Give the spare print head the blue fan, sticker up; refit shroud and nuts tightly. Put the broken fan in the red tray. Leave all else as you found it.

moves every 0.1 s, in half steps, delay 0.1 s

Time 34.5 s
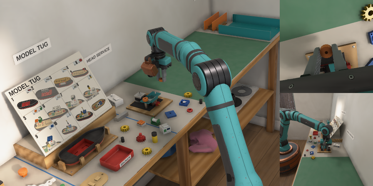C530 R502748707500600500576500435024

R528502548500546500500
R524510545500544500500
R521522540501544498500
R516536533501544498500
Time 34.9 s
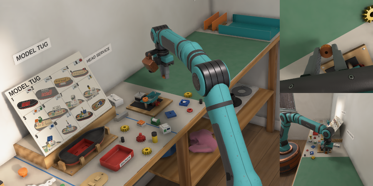C530 R507749716500600499554500416024

R511544521503544499500
R506550510502544501500
R502552501500544500500
R500550500500544500500
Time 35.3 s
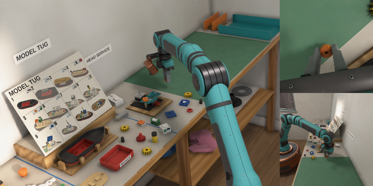C530 R509758721500600500529500404024

R499542498500544500500
R498530498502542500500
R500516496500528500500
R500506498500514500500
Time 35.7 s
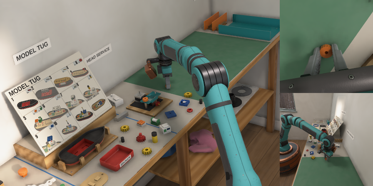C530 R509766720500600500501500400024

R500498498
hold
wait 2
R498496498500500500513
hold
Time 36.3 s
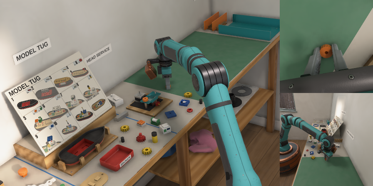C530 R509766720500600500498500400024

hold
hold
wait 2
R500480498502516500500
R500458498502532500500
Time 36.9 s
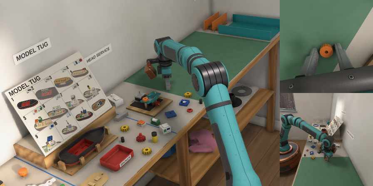C530 R509766721500600500498500400037

R500430496500544500500
R495414490500546500500
R485416474500546500500
R473430453500546500500
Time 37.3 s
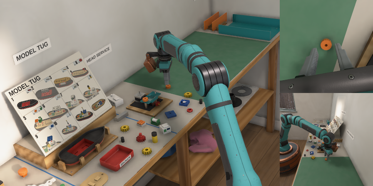C530 R509756720500600500475500403037

R462456431500546500500
R452478418500546500500
R450492411500544500500
R447496410500544500500
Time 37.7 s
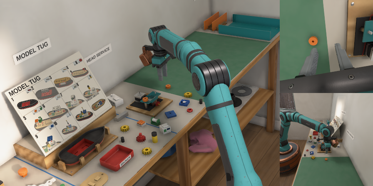C530 R503747710500600500448500415037

R450496410500546500500
R449496410500546500500
R449496410500546500500
R448498411500546500500
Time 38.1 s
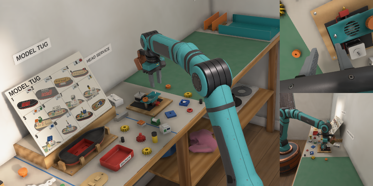C530 R492747692500600500423500436037

R448500410500546500500
R452504416500546500500
R462514433500546500500
R476524456500546500500
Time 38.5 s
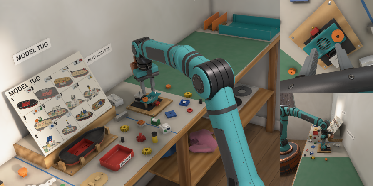C530 R483748676500600501408501461037

R489530479499546502500
R497528491499542502500
R500516498500528500500
hold
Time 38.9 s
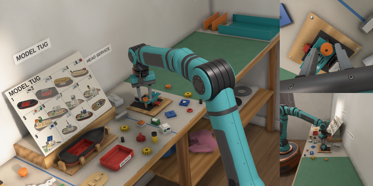C530 R481753672500600500401500486037

R500500498500504500500
R500498498
hold
R502496500500498500476
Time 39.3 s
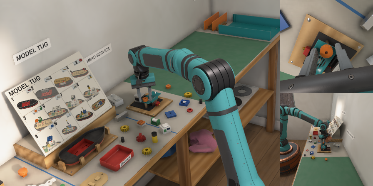C530 R480754672500600500400500492037

hold
R502498498500500500500
hold
R502498498500492500500
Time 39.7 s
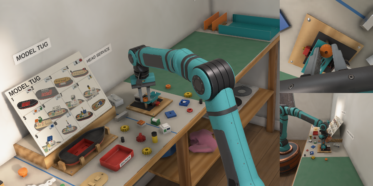C530 R480754672500600500400500491024

R502498498500456500500
R502498498500414500500
R502498498500384500500
R501498498500374500500
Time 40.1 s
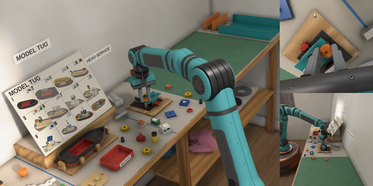C530 R480754672500600500409500459024

R501498498500374500500
R501498498500374500500
R502498499500374500500
R502498499500374500500
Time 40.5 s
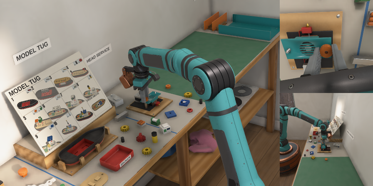C530 R480754672500600500466500406024

R501498498500374500500
R502498498498374500500
R502498498498374500500
R503498499498374499500
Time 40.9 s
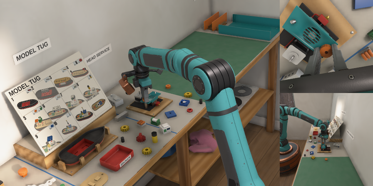C530 R480754672500600501544501410024

R501498498498374499500
R501498499499374499500
R502498499499374498500
R502498499499382498500
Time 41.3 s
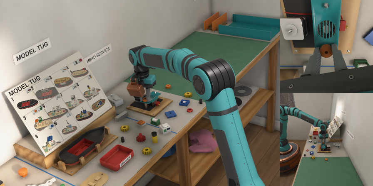C530 R480754672499600500595501469024

R502498500500418498500
R502498498500460498500
hold
hold
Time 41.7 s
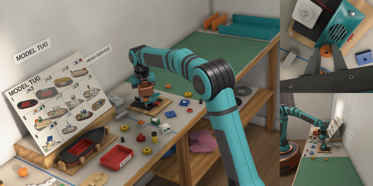C530 R480754672499600500599501515024

hold
R502498498500516498510
R502498498500536498500
R502498498500572498500
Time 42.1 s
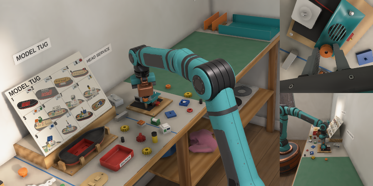C530 R481754672499600500600501509034

R500498498500602500500
R500498498500624500500
R500498498500630500500
R502496499500632500500
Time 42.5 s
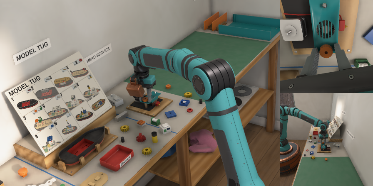C530 R480754672500600500579500439034

R502496499500632500500
R501496498500632500500
R501498498500632500500
R501498498500630500500
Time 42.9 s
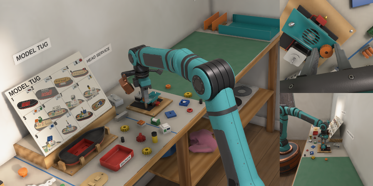C530 R481754672500600500518500402034

R502498498502630500500
R502498498502630500500
R501496497502632499500
R500496500500632500500
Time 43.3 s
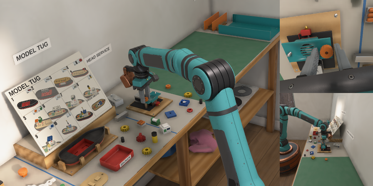C530 R481754672500600500432500427034

R500498500500632500500
R501498498500632500500
R501498498500632500500
R500496498500630500500
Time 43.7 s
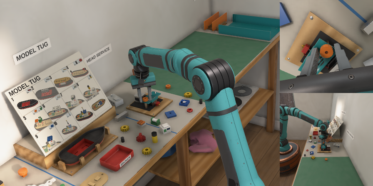C530 R481754672500600500400500492034

R500498498500630500500
R502498498502630498500
R501498497501632497500
R502496499500632500500
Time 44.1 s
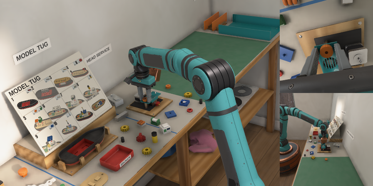C530 R481754672500600500426500568034

R501496498500632500500
R501496498500630500500
R501498498500630500500
R500498500500632500500
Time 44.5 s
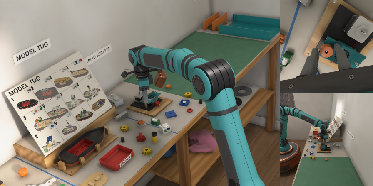C530 R481754672500600500511500599034

R500498500500624500500
R500498500500586500500
R501498497
hold
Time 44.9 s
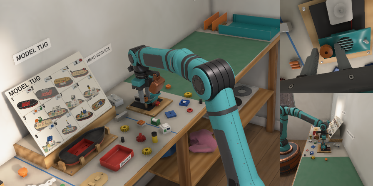C530 R480754672500600500564500577034

hold
hold
R502498499500484500486
R502496499500464500500
R502496499500428500500
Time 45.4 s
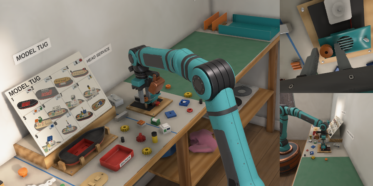C530 R481754672500600500563500578033

R502496499500398500500
R502496499500376500500
R501496497500370500495
R500496498500368500500
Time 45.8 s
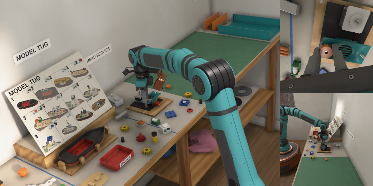C530 R481754672500600500511500599025

R500496498500368500500
R501496498500368500500
R501498498500370500500
R501498499500370500500
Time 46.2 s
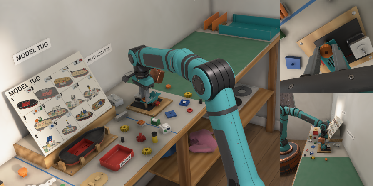C530 R481754672500600500433500575025

R502498499500368500500
R501498497500368500500
R502498498500368500500
R502498498500370500500
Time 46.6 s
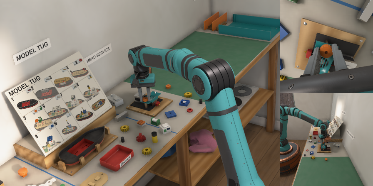C530 R480754672500600500400500501025

R502498498500368500500
R501498498500368500500
R501498498500368500500
R501498499500370500500
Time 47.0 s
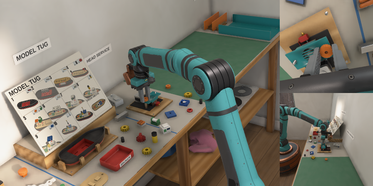C530 R480754672500600500440500420025

R502498499500370500500
R501498497500368500500
R502498498500368500500
R502498498500368500500
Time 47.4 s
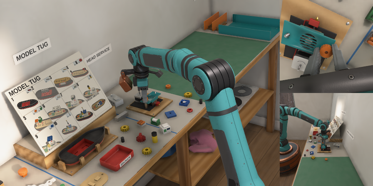C530 R480754672500600500509500400025

R502498499500370500500
R503498499500370500500
R501498498500368500500
R502498499500368500500
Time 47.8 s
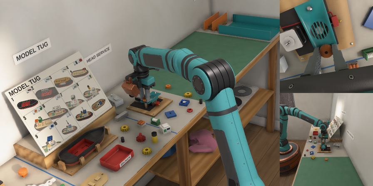C530 R480754672500600500579500439025

R502498499500376500500
R502498500500416500500
R502498500500458500500
hold
